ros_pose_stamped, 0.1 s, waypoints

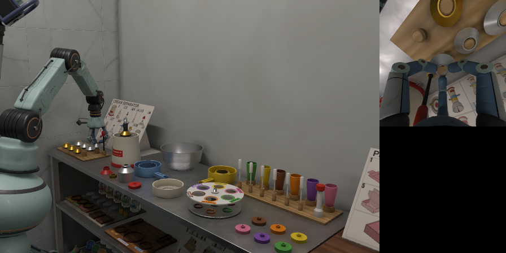R 451 303 66, 0 0 -100, 94 34 0, 23, tips 0 -20 132, 17 9 132, -16 9 132. Base. Camera -517 -1433 567, 68 71 -20, 72 -69 1
pose: {position: {x: 0.4512, y: 0.3031, z: 0.0662}, orientation: {x: 0.574, y: 0.819, z: 0.001, w: 0.000}}
gripper: {position: 0.0228}
thumb: {thumb_x: 0.0000, thumb_y: -0.0199, thumb_z: 0.1319}
index: {index_x: 0.0171, index_y: 0.0093, index_z: 0.1319}
middle: {middle_x: -0.0165, middle_y: 0.0093, middle_z: 0.1317}
base: {forward: 0.0000, left: 0.0000, turn_left: 0.000}

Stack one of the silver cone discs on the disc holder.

pose: {position: {x: 0.4512, y: 0.3031, z: 0.1152}, orientation: {x: 0.577, y: 0.817, z: -0.003, w: 0.001}}
gripper: {position: 0.0081}
thumb: {thumb_x: 0.0000, thumb_y: -0.0149, thumb_z: 0.1300}
index: {index_x: 0.0101, index_y: 0.0053, index_z: 0.1279}
middle: {middle_x: -0.0105, middle_y: 0.0053, middle_z: 0.1277}
base: {forward: 0.0002, left: -0.0002, turn_left: 0.000}
